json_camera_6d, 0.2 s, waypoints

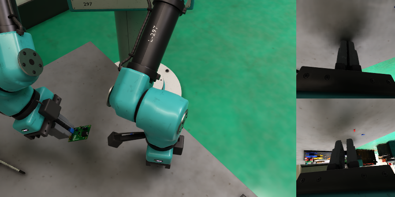R -192 72 676, 52 56 65, 15 -81 57, 9. L 27 140 711, -1 59 81, 15 -80 58, 2. Camera 685, 0 -59 -81
{"right": {"position": [-0.192, 0.072, 0.676], "rotation": [-0.840, 0.204, 0.502, 0.147, -0.806, 0.573], "gripper": 0.009}, "left": {"position": [0.027, 0.140, 0.711], "rotation": [-0.989, -0.127, 0.075, 0.147, -0.801, 0.581], "gripper": 0.002}}

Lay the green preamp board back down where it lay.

{"right": {"position": [-0.192, 0.072, 0.676], "rotation": [-0.840, 0.204, 0.502, 0.147, -0.806, 0.573], "gripper": 0.000}, "left": {"position": [0.027, 0.148, 0.723], "rotation": [-0.989, -0.122, 0.082, 0.147, -0.801, 0.580], "gripper": 0.000}}
